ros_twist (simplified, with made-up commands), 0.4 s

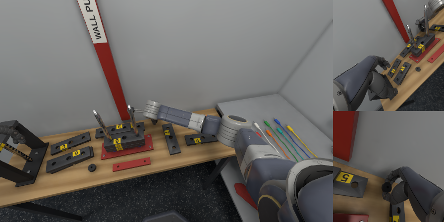R 607 -59 794, 0 0 -100, 96 -26 0, 26, tips 15 27 124, 24 68 126, 7 67 125, -10 40 60, -21 39 54. L 372 370 1053, 0 -1 -100, -97 26 0, 67, tips 15 -5 124, 24 -88 126, 6 -88 125, -9 -40 66, -22 -39 60. Base. Head -12 48. Camera 110 -15 1416, 66 -15 -74, -22 -98 0

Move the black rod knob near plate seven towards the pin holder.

right_twist: {linear: {x: -0.006, y: -0.188, z: 0.025}, angular: {x: 0.00, y: 0.00, z: 0.00}}
right_gripper: {position: 0.011}
right_thumb: {thumb_x: 0.000, thumb_y: 0.000, thumb_z: 0.000}
right_index: {index_x: 0.000, index_y: 0.000, index_z: 0.000}
right_middle: {middle_x: 0.000, middle_y: 0.000, middle_z: 0.000}
right_ring: {ring_x: 0.000, ring_y: 0.002, ring_z: -0.004}
right_little: {little_x: -0.001, little_y: 0.003, little_z: -0.003}
left_twist: {linear: {x: 0.000, y: 0.000, z: 0.000}, angular: {x: 0.00, y: 0.00, z: 0.00}}
left_gripper: {position: 0.068}
left_thumb: {thumb_x: 0.000, thumb_y: 0.000, thumb_z: 0.000}
left_index: {index_x: 0.000, index_y: 0.000, index_z: 0.000}
left_middle: {middle_x: 0.000, middle_y: 0.000, middle_z: 0.000}
left_ring: {ring_x: 0.000, ring_y: 0.000, ring_z: 0.000}
left_little: {little_x: 0.000, little_y: 0.000, little_z: 0.000}
cmd_vel: {linear: {x: 0.000, y: 0.000}, angular: {z: 0.000}}
head: {pan: 0.00, tilt: 0.00}
